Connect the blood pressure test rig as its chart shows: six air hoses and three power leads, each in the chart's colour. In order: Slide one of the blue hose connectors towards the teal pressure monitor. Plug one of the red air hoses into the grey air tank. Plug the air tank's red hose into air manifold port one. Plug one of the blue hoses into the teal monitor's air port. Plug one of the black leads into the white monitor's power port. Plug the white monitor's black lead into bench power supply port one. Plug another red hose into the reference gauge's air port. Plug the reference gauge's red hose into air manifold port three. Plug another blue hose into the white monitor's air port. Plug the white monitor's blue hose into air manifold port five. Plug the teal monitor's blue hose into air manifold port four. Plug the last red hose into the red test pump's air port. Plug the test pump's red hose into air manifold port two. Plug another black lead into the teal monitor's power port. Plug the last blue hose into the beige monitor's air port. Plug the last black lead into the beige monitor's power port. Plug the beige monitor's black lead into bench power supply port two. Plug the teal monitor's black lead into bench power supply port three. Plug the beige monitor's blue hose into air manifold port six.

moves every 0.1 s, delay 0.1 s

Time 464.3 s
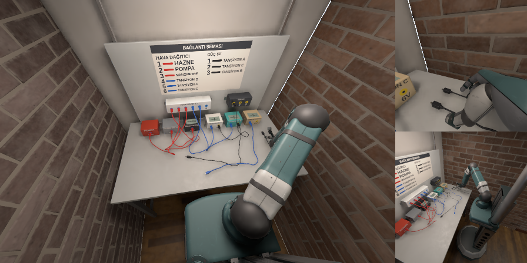C550 R632694397489575565598500517041t516509624i515585625m506544574e584578323 E493550

R499501506500499500500t500505500i500494500
R497504513500498500500
R495507520500497500500i500494500
R494509524500497500500t500504500i500495500
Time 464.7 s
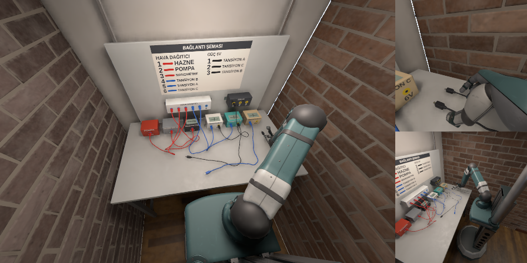C550 R631695402487575564598500520034t516513624i515579625m506544574e584581326 E493550

R495513524500497500500i500495500
R495515522500497500500t500503500i500495500
R496515515500498500500t500504500i500496500
R498514508t500504500i500496500
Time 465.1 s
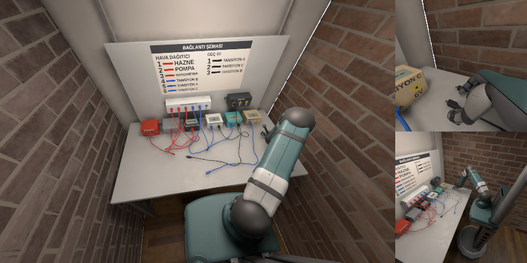C550 R628701410484576563597500524027t515516624i515574625m506544574e583588330 E493550

R499511503t500504500i500496500
R500508501t500504500i500496500
Rt500504500i500496500
Rt500504500i500496500
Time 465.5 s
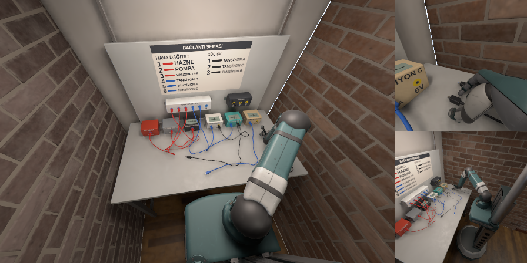C550 R628705412484575564597500524021t516521624i515570625m506544574e584591332 E493550

Rt499504500i500496500
Rt499504500i500496500
Rt499504500i500496500
R500501500t499504500i500496500
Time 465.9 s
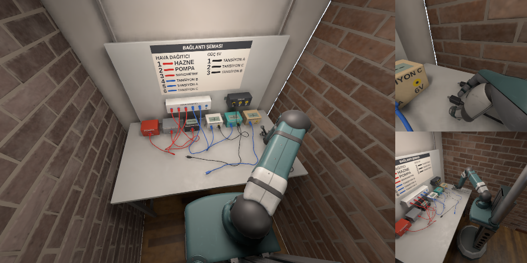C550 R628705411484575564597500524015t516525624i516565625m506544574e584591332 E493550

Rt499504500i500496500
Rt499505500i500496500
Rt499505500i500495500
Rt499505500i500495500
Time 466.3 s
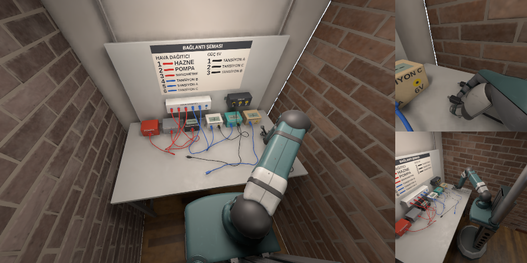C550 R628705411484575564597500524008t516529625i516561626m506544574e584591332 E493550

Rt498505500i500495500
Rt499505500i501494500
Rt499501500i500498500
Rt499507497i501493497m500500499
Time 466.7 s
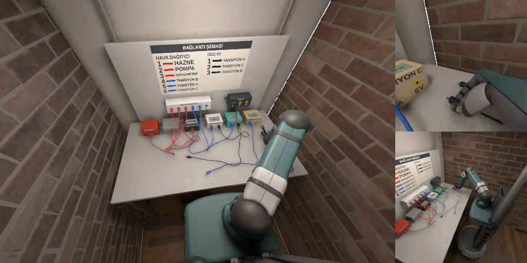C550 R628705411484575564597500524004t516532625i516558626m506544574e584591332 E493550

R500501500t500514495i502487494m500500497
R500496500t501519494i503483493
R500489500t500518494m500500497
R500480501500500500500t500512496i502490496m500500497
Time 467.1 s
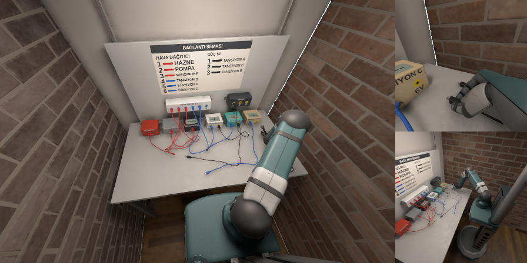C550 R628703411484575564597500524002t516533624i516557625m506544571e583590331 E493550

R499475502500501502500t500507498i501493498m500500497
R496469504500502505500m500500497
R492468507500503507500m500500497
R490485517500502508500t501507498m500500497
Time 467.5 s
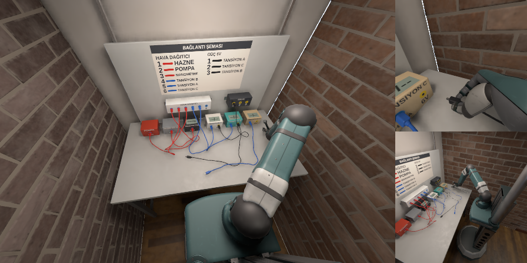C550 R627690413481574564597506522003t515533624i516558626m506544568e580580328 E493550

R490507527500501508500
R493518529500500505500i501491497m500500497
R496517524500499502500t501508498
R497510516t502510497i502490496m500501498
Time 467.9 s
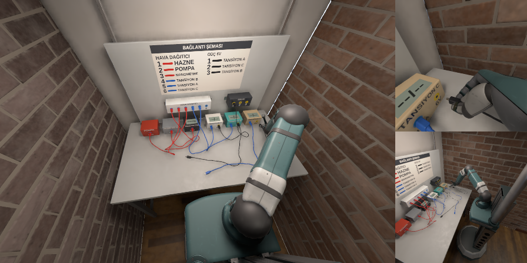C550 R623695424476573564597514521003t516533624i516557626m506544564e579588333 E493550

R498505511500499500500t502511497i502488496m500501498
R499502506t502510497i502490496
R500501502t501507498i501493498
hold
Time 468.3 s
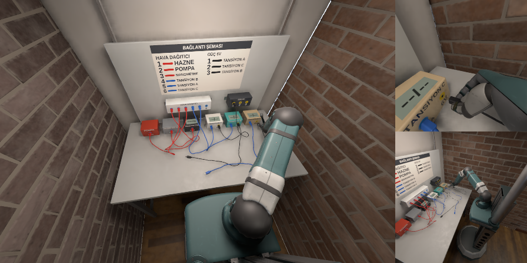C550 R623697427475573564597514522003t516533624i516557625m506545563e579590335 E493550

hold
R501500502
R501500503
R500500504
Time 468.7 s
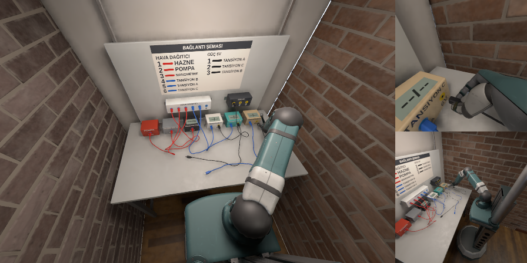C550 R623697428475573564597514522004t516533624i516557626m506545562e579591335 E493550

R500500505500499500500
R500500505
R500500505
R499499504
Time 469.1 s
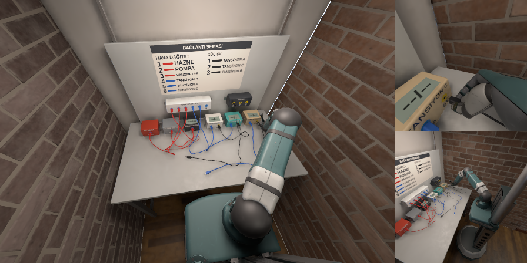C550 R623697430474573564596514523004t516533624i516557626m506545562e579592335 E493550

R499499503
R500500503
R500502502500501501500
R500501502499502503500
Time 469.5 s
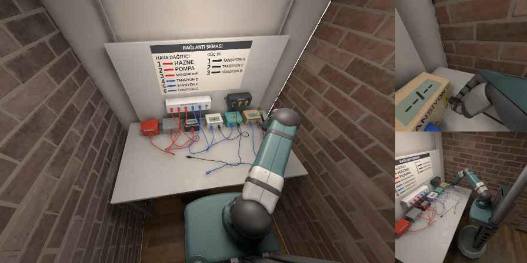C550 R623697431474572564596515523003t516533624i516557626m506545562e578593336 E493550

R499500503498503505500
R498499504497504507500t502509498i501491497
R497499504497505508500t503510497i502489496
R497499504t503512496i502487495
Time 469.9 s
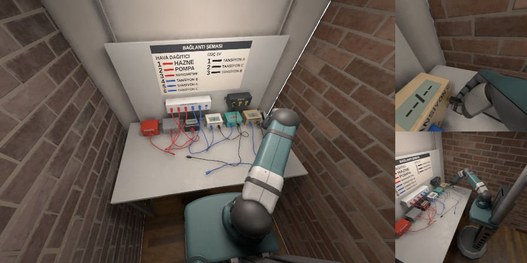C550 R622697432471572563596525516003t515533624i516557626m506545562e578593336 E493550

Rt504514496i503486495
R499500503500500500500t504515495i503484494
Rt504516495
Ri502483493
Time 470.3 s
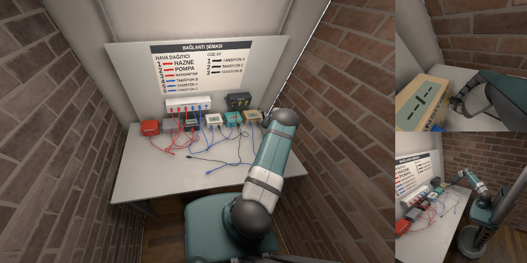C550 R622697432470572563595526515002t516534624i517557626m506545562e578593336 E493550

Rt504519493i503479491m500500501
R498501504503500499500t506531486i507469483
R497501504505501499500t506537482i508464478
R495501506504501500500t506536481i506462476
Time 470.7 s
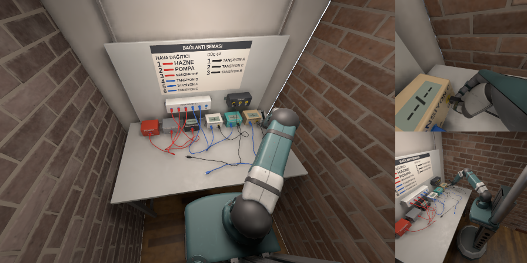C550 R621697432471570565596525515001t516535624i516557625m506545563e578593337 E493550

R494500508i508463477
R495499510t507536481m500500499
R495499511500499501500
R495500510t504536481
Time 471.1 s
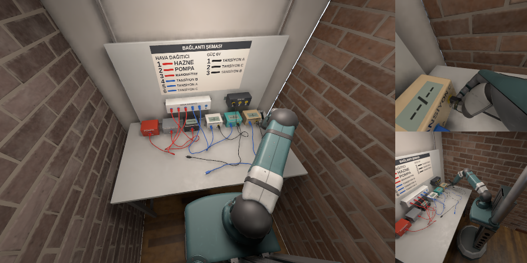C550 R621697434471569566595526515001t516535623i516557625m506545563e577594337 E493550

R495499508
R494500509
R494501508
R497501506501499499500
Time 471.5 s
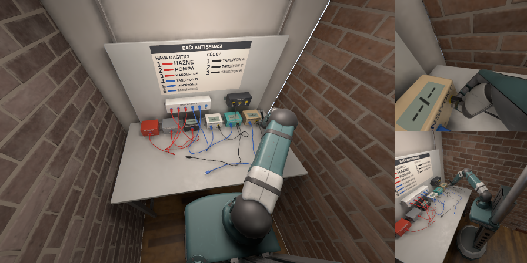C550 R620697434471569566595526515000t514537623i516558626m506545562e577594338 E493550

R500501503501499498500
R501501501
R502501500
R501501500500500499500
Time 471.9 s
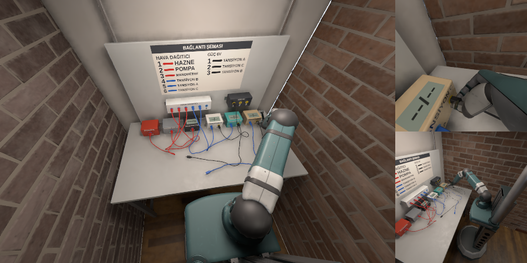C550 R622697433472569566596525515001t515536623i516558625m506545562e578594337 E493550

R501501500
R501501500
hold
Rt503528487i506470485
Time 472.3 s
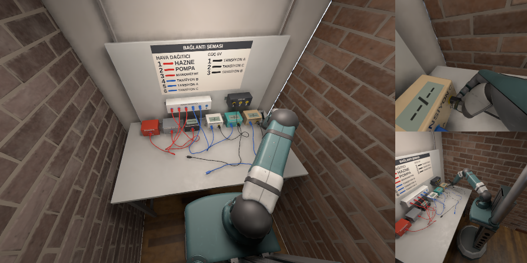C550 R622697433472569566596524515001t515536623i516557625m506545562e578594337 E493550

Rt501510497i502489497
Rt500499500i500501500
Rt500497500i499503500
R500501501t500496499i499505499
Rt500485500i499518499m500499505
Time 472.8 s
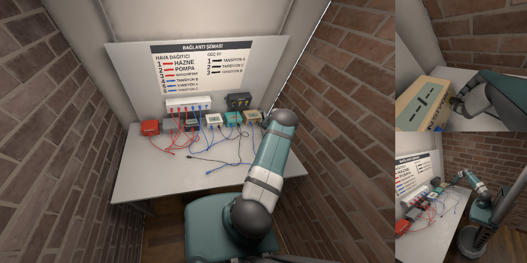C550 R622697433472569566596524515006t516531624i516560625m506545562e578594337 E493550

Rt500473500i500524500m500499504
Rt500479500m500499508
Rt500490500i500510500m500500506
Rm500500506
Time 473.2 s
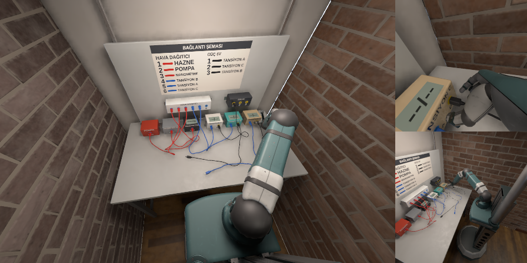C550 R622697433472569566596524516040t515509624i515583625m507544570e578594337 E493550

Rm500500504
hold
R500498498
R503493492500501500500
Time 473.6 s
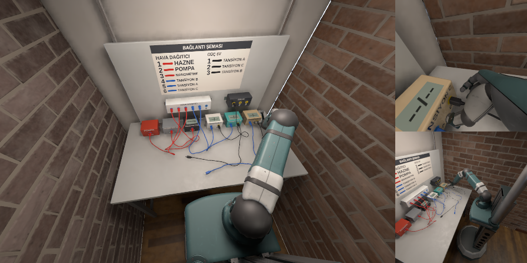C550 R622697433472569566596524515039t516509624i515584625m506544574e578594336 E493550

R506485485500502500500
R509475477500502499500
R513467471500503498500
R516461469500502497500
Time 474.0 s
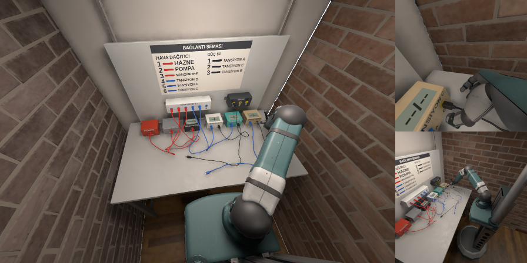C550 R626687424475569568597523512039t516509624i515584625m506544574e579583331 E493550

R517457470500502496500
R520459469499501494500
R523465466499500492500
R526482462499500491500
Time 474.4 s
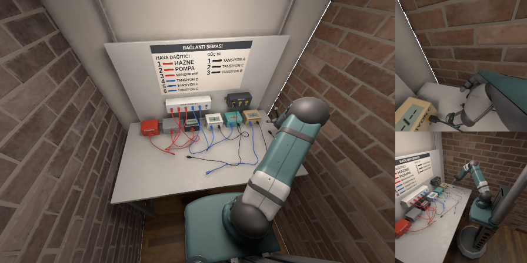C550 R635670410483571568598514511039t516509624i515584625m506544574e578568320 E493550

R527503461498500490500
R523526470498500491500
R518542481498500493500
R510547492499499496500
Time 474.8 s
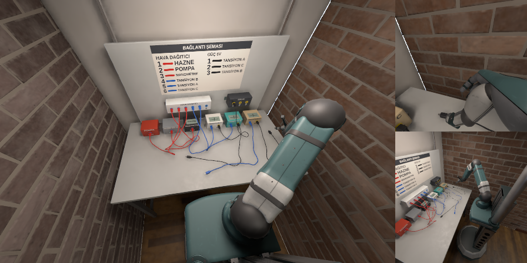C550 R644679397492575566599502511039t516509624i515584625m506544574e585571318 E493550

R504542500500499498500
R501530503500499499500
R499520503
R499510501
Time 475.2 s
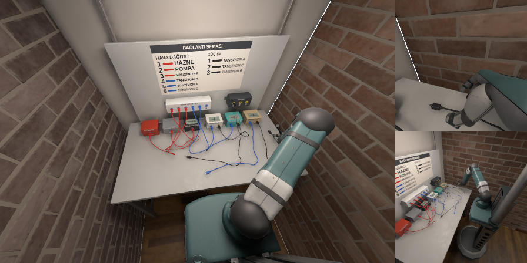C550 R645693398492575565599500512039t516509624i515584625m506544574e589582322 E493550

R500503500
hold
hold
R499501506500499500500t500505500i500495500
R498503513500498500500
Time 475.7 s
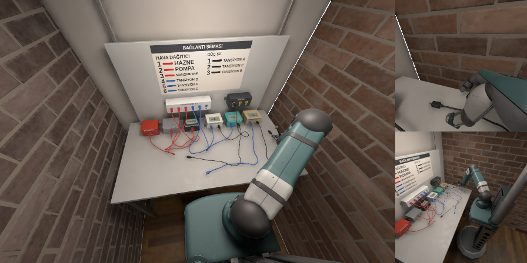C550 R645694399492575565599500512038t516510624i515583625m506544574e589583323 E493550

R497507521500497500500t500505500i500495500
R497510525500497500500t499504500i500495500
R497512525500497500500t499504500i500495500
R497514523500497500500i500495500
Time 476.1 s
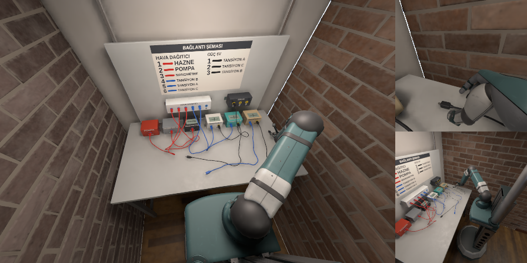C550 R644698409489576565599500517029t515516624i515576625m506544574e588589327 E493550

R498515515t500504500i500495500
R498515508500499500500t500504500i500495500
R499511503t500504500i500495500
R500507501t500504500i500495500
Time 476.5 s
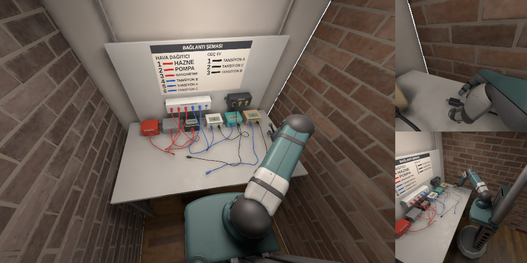C550 R643704414488576564598500519022t515520624i515570625m507544574e589596330 E493550

R500504500t500504500i500495500
Rt500504500i500495500
Rt500504500i500495500
Rt499504500i500495500
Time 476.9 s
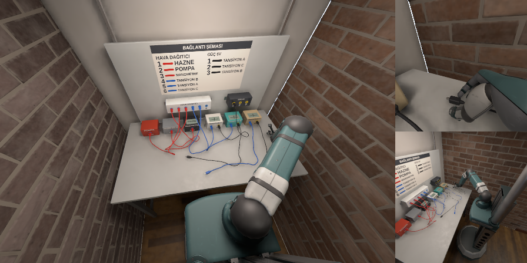C550 R643705414488576564598500519015t516524624i515565626m507544574e589597330 E493550

Rt499504500i500495500
Rt499504500i500494500
R500501500t500505500i501494500
Rt500505500i501494500
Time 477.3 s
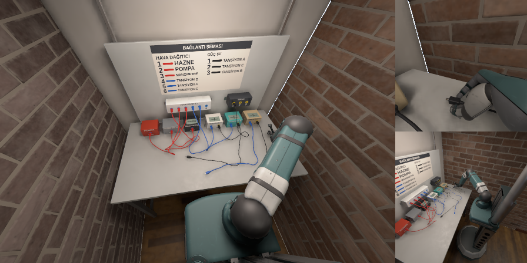C550 R643705414488575564598500519008t516528624i516559626m507544574e589597330 E493550

Rt499505500i501494500
Rt499505500
Rt499506498i501493497
Rt500512496i502487494m500500497
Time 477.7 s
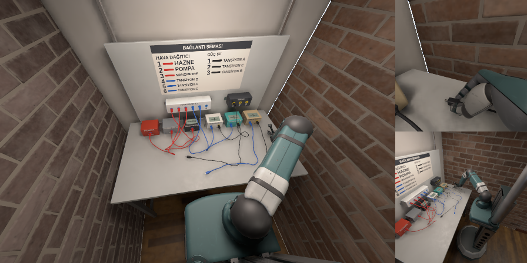C550 R643705414488575564598500519004t516530625i516555626m507544574e589597330 E493550

Rt501518494i503483492
Rm500500497
R501500500t500520493i503482492m500500497
R501494500t501522493i504481492m500500497
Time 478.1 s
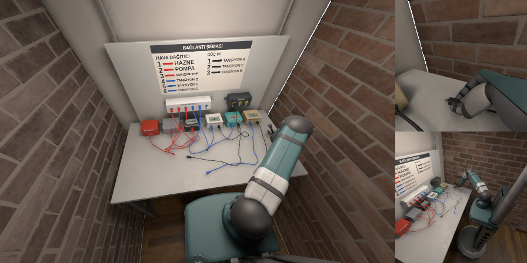C550 R643705414488576564598500519003t516531624i519554625m507544570e589597330 E493550

R501486500t501519494i501483493m500500497
R501476499t503511497i497489496m500500497
R502468498500501501500t504509498i502490497m500500497
R502459496500502502500m500500497
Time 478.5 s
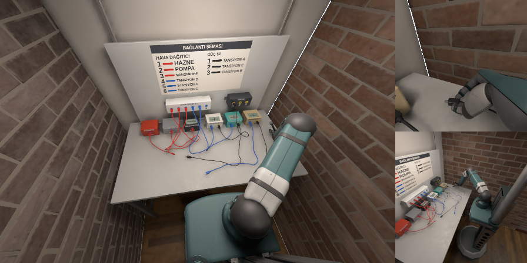C550 R644695413488575565598500518003t516531624i516555626m507544566e588589328 E493550

R501454492500503503500m500500497
R499450486500504503500t501511497i502489496
R498448482500504504500t501513496i502487495m500501498
R496449478500505505500t501515495i502485494
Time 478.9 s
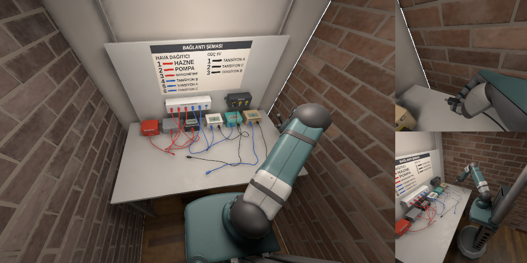C550 R643674408488574566599505513004t517531625i517555626m507544563e583572320 E493550

R495451474500506506500t501518494i502483493
R493454470500506506500t501519494i503481492
R490456468500507506500t501521493i504479491
R488459465500507507500
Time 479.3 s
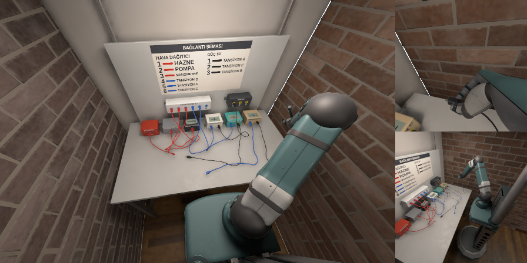C550 R640654395488573568599513504003t516532624i518555626m507545563e574556307 E493550

R486461462500508507500i502479490
R484464460500508507500t502521492
R481468460500508507500
R475475466500507508500
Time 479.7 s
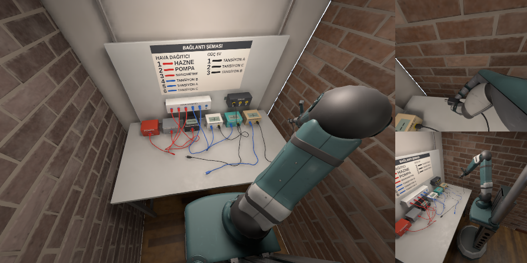C550 R634639379489571570597523492003t516532624i518554626m507545563e562544291 E493550

R470483478500506509500
R469498505500502509500
R469511531499497508500
R468518543499495508500t503517494i501482492
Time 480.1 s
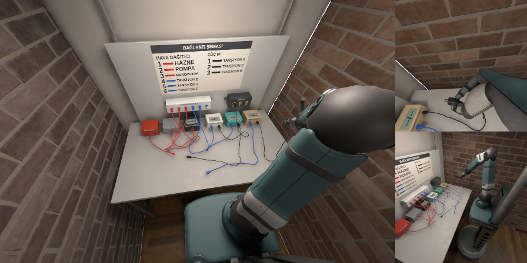C550 R621637379482569571593535489003t516532624i518555626m507545563e557541288 E493550

R466519544499495507500t503515495i501484493
R464517542500496506500t503518494i502482492
R464518541500496506500t503520493i504481491
R464518541499496506500t502521493i504480491
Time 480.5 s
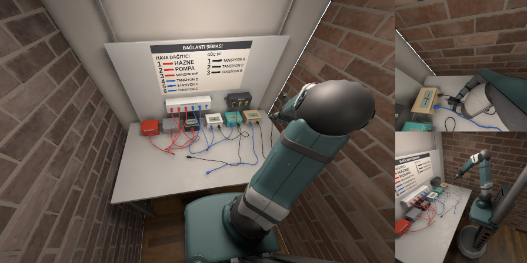C550 R607644396471567568590544495003t517531624i516554625m507545563e558545299 E493550

R463518542498495506500
R464517542499495505500
R466516544499496504500
R470515546499496503500
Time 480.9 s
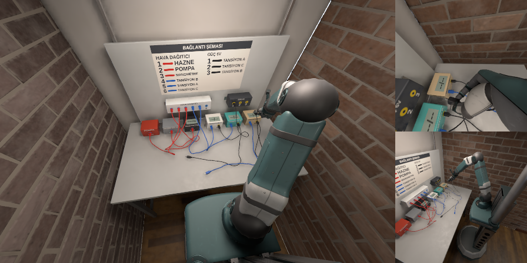C550 R592652414462566564586551499003t517532624i516554625m507545563e558552312 E493550

R474514547499496502500
R480511543500496502500
R487507535
R492504525501498500500
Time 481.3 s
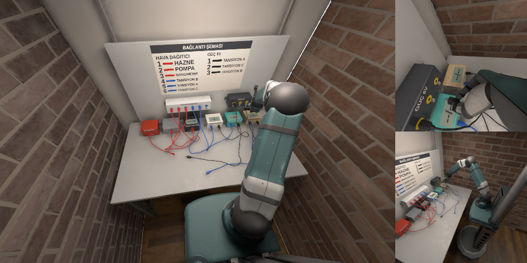C550 R583657432457566561585553503003t518532624i516554625m507545563e557562324 E493550

R496503516
R499502508t500518494i503483493
R500500503t500511497i502489496
R500500500500500500500t500509498i502491497
